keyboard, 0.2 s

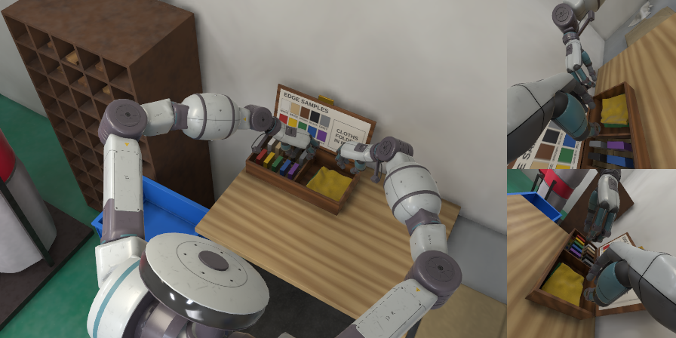R 330 1346 1137, 1 97 26, -78 -15 60, 18, tips 22 39 153, 30 77 154, 6 77 154. L 160 1320 1174, 22 95 24, -97 18 14, 36, tips 21 -30 153, 30 -86 155, 6 -86 154. Base. Camera 1524, 0 77 64, 100 1 0

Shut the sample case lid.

R> d13 r8 s12 i1 e1 j2 x1 L> a1 r12 w3 q6 l3
